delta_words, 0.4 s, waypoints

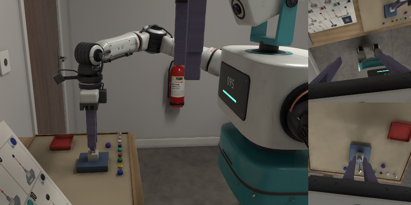R -176 362 770, -1 100 0, -12 0 99, 23. L 58 83 505, 0 100 0, -5 0 100, 128. Base. Camera 453, 1 29 96, 100 -2 0

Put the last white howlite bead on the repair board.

R right 0 close 12 B500500500
